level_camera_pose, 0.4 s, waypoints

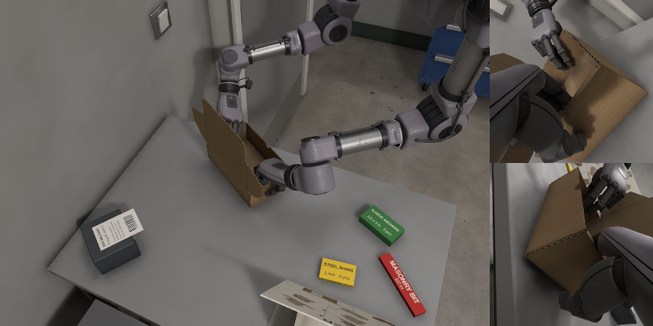R -107 974 878, -38 87 -32, 38 -17 -91, 37, tips 15 35 123, 24 84 125, 5 90 125, -11 40 60, -27 39 54. L 6 960 676, -43 90 -3, 49 21 -85, 22, tips 15 -27 124, 22 -64 125, 5 -65 125, -12 -42 59, -27 -39 54. Base. Camera 1012, -4 78 62, 100 5 0
R473744469462587468538483409037t500500500i500500500m500500500r500500500l500500500 L502740419457590497549521415022t500500500i500500500m500500500r500500500l500500500 B500500500

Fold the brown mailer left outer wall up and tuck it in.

R476728470462587468539483409073t500476502i501509499m500511500r500500508l500499505 L505724420455589501547525415042t500510500i501490500m500491500r500501506l500501505
